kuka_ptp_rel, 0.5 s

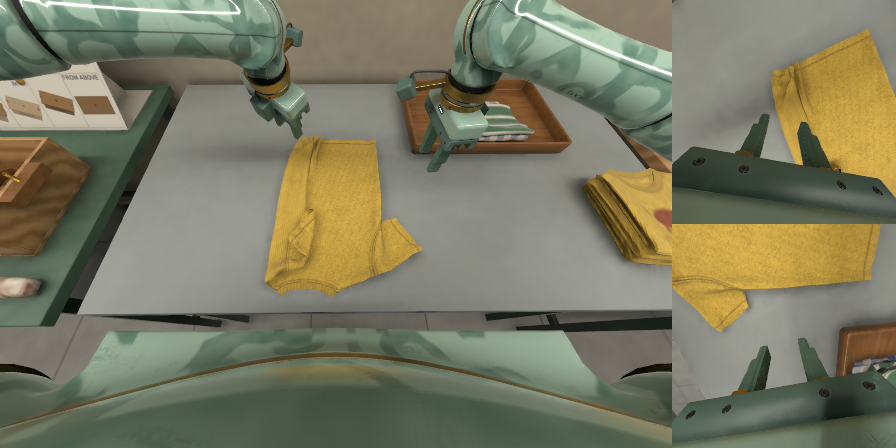R joints 91 43 -76 109 127 -122 10, 485 -187 935, 2 0 -100, 99 13 2, 40. L joints 111 27 -104 96 107 -86 57, 576 103 933, 30 -2 -95, -61 -77 -17, 41. Torso joints 257. Base. Head 0 63. Camera 164 0 1271, 45 0 -89, 0 -100 0

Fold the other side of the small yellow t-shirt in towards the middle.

R: PTP_REL {A1 -0.38, A2 -4.41, A3 -1.09, A4 -8.20, A5 -7.17, A6 4.66, A7 9.47}
L: PTP_REL {A1 0.20, A2 4.08, A3 0.67, A4 11.90, A5 2.94, A6 -2.73, A7 -10.53}
